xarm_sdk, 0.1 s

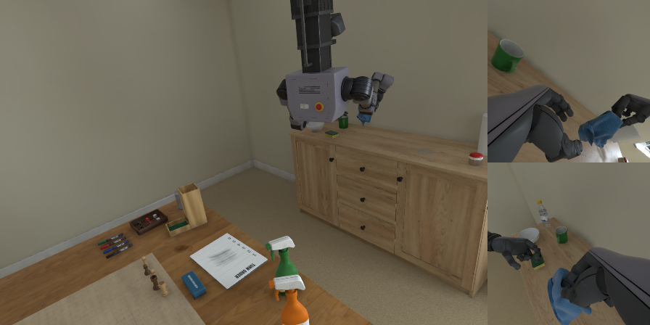R 630 -34 1107, -47 41 -78, 87 37 -33, 0, tips 15 42 124, 21 53 126, 5 48 125, -12 43 55, -28 40 51. L 619 129 1056, -20 -97 -16, -93 14 34, 42, tips 15 -18 124, 23 -75 125, 5 -75 125, -11 -40 66, -27 -38 59. Base. Camera -1523 -821 1737, 67 64 -39, 63 -76 -16
right.set_servo_cartesian([630.5, -34.1, 1107.3, -157.2, -31.8, 100.6])
right.set_gripper_position(0)
right.move_thumb(14.9, 42.0, 124.2)
right.move_index(20.9, 52.9, 125.9)
right.move_middle(5.0, 48.4, 125.4)
right.move_ring(-11.8, 42.7, 55.5)
right.move_little(-27.7, 40.0, 51.0)
left.set_servo_cartesian([619.0, 129.2, 1056.0, 114.3, -67.8, -34.4])
left.set_gripper_position(375)
left.move_thumb(15.1, -18.0, 124.4)
left.move_index(23.1, -75.4, 125.3)
left.move_middle(5.0, -75.3, 125.4)
left.move_ring(-11.3, -40.1, 65.6)
left.move_little(-27.1, -37.8, 59.0)
base.move(0.0, 0.0, 0.0)

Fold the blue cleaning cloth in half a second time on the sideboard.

right.set_servo_cartesian([632.7, -34.6, 1112.7, -154.8, -24.6, 95.9])
right.move_thumb(19.4, 73.8, 107.1)
right.move_index(19.9, 34.4, 116.9)
right.move_middle(5.0, 32.4, 115.2)
right.move_ring(-11.6, 42.6, 55.6)
right.move_little(-27.3, 39.3, 51.5)
left.set_servo_cartesian([618.9, 129.3, 1056.0, 114.3, -67.8, -34.4])
left.set_gripper_position(374)
left.move_thumb(15.2, -17.6, 124.4)
left.move_index(23.0, -75.5, 125.3)
left.move_middle(5.0, -75.8, 125.5)
left.move_ring(-11.5, -40.1, 65.7)
left.move_little(-27.4, -37.8, 59.1)
base.move(-0.2, 0.0, 0.0)
